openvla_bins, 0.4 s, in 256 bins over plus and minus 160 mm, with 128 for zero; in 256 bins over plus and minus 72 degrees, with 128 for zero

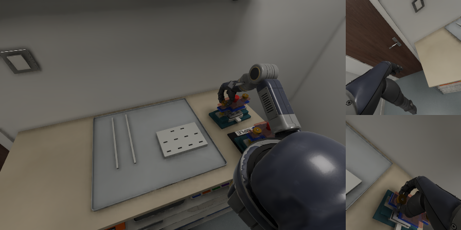R 246 -60 748, 0 71 70, -39 -65 66, 21, tips 15 29 124, 24 64 125, 6 66 125, -10 40 66, -21 39 59. L -562 225 134, 0 72 69, 56 57 -59, 96, tips 15 12 123, 21 -106 124, 4 -106 125, -13 -107 122, -28 -104 102. Base. Head -34 44. Camera 601, 0 -72 -70

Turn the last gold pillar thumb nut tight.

128 128 128 128 133 133 12 130 138 122 127 122 126 128 122 125 128 128 126 129 129 126 128 128 128 128 128 128 255 128 128 128 128 128 128 128 128 128 128 128 128 128 128 128 128 128 128 128 128
